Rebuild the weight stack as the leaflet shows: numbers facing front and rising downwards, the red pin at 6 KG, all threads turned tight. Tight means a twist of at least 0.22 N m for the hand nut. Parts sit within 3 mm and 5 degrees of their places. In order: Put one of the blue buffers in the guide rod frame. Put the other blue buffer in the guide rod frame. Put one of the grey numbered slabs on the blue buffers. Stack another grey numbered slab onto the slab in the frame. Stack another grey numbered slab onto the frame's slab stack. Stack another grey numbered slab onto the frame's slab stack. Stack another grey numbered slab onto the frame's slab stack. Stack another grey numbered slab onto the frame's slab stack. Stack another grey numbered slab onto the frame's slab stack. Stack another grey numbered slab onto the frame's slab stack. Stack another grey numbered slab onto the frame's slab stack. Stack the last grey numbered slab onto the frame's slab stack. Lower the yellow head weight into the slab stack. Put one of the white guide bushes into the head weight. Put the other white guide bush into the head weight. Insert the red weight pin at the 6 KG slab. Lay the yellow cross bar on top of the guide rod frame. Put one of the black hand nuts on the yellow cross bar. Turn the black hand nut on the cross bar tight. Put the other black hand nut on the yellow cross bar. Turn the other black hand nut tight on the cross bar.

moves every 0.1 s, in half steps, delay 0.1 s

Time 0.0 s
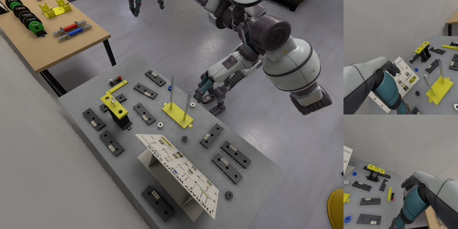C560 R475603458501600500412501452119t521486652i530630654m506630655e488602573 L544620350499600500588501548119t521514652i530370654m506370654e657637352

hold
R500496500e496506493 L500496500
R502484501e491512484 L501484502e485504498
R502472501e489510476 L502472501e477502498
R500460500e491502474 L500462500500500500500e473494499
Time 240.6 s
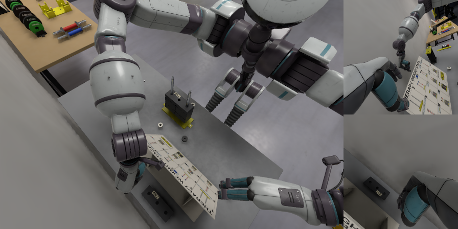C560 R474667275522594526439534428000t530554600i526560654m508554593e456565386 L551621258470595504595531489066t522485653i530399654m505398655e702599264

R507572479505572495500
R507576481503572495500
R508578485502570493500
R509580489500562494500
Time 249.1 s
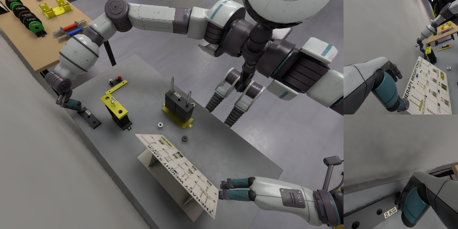C560 R364712379544589505410544507000t530553600i526557653m508554593e438608453 L551621258469595504594531489066t522485653i530399654m505398655e702599264

R477486527i498513503e500492506
R489462513e501478510
R498440501e502474514
R501426498i500499500e505470517
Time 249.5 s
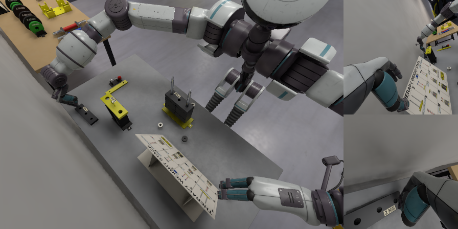C560 R360707384544590505410544507000t530555600i525564655m508554593e438607455 L550622258469595504595531489066t522485653i530399654m505398655e702599264

R502434499i500497499e503472512
R500454500i501496499
R500480500
hold
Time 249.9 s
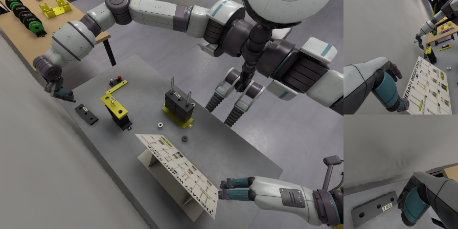C560 R360694384543590505410543507000t530555600i526561654m508554593e439602458 L551621258469595504594531489066t522485653i530399654m505398655e702599264

hold
hold
hold
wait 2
R498502499
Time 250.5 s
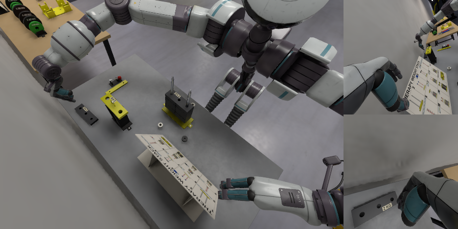C560 R360694384544590505410543507000t530555600i526561654m508554593e439602458 L551621258469595504594531489066t522485653i530399654m505398655e702599264

hold
hold
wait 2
Rt499500509i499509502m500500504
Rt497491534i498527505m499507526
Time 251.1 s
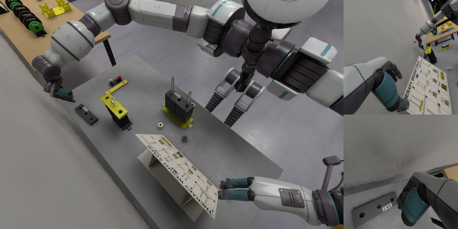C560 R360694384544590505410543507000t530555600i526561654m508554593e439602458 L551621258469595504594531489066t522485653i530399654m505398655e702599264

Rt494462551i498547503m498535552
Rt493435540i503557498m498565552
Rt495443518i504538497m499560531
Rt498470502i505526495m499538508
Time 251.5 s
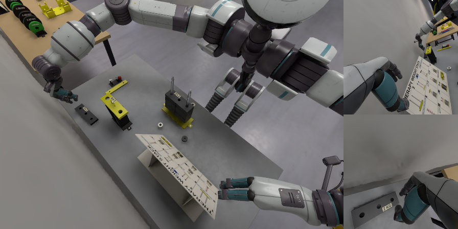C560 R360695384544590505410543507055t524520651i525603659m506587646e439602458 L551621258469595504595531489066t522485653i530399654m505398655e702599264

Rt499489498m500519501
Rm500510500
hold
R502498499500498500500t500502501i500498501m500499500
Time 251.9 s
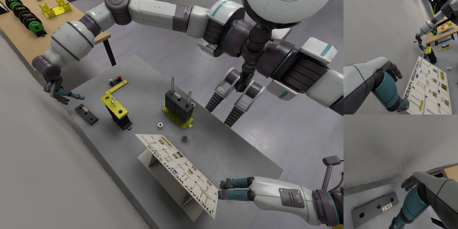C560 R360695384544590505410543507119t522487652i530629654m506629655e439602458 L551621258469595504594531489066t522485653i530399654m505398655e702599264

R503490497500486506500t500506501i500495501m500494500
R509484493498470515500t500509501i500492501m500491500
R517488487494454523500t500511501i500491500m500490500
R522498483489442528500t500510501i500490500m500489500
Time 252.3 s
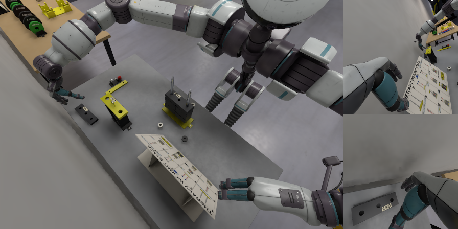C560 R360693383538592509408539497112t522491653i530623655m506624655e440601462 L550622258469595504594531489066t522485653i530399654m505398655e702599264

R526508482485436529500t500507500i500490499m500489499e520508571
R526518482480434526500i500490500m500489500
R524526483477438523500t500501498i500490500m500490500
R520532488476442519500t500504499i500495500m500495500
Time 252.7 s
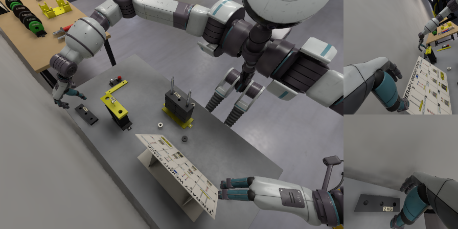C560 R364694379513598512414517452087t522503654i530610654m506610654e444603476 L551621258469595504594531489066t522485653i530399654m505398655e702599264

R513530494481454514500t500508500i500497500m500496500
R506526498484470509500t499505500i500499500
R502516499491484505500t500505500
Ri500498500m500499500
